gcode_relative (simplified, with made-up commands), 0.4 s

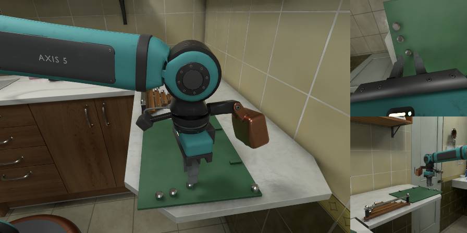R 599 -337 964, 0 0 -100, 31 95 0, 26. Camera 424 -580 1270, 44 75 -49, 85 -52 -3

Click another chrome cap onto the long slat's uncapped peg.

G91 G1 X0.2 Y0.9 Z-20.9
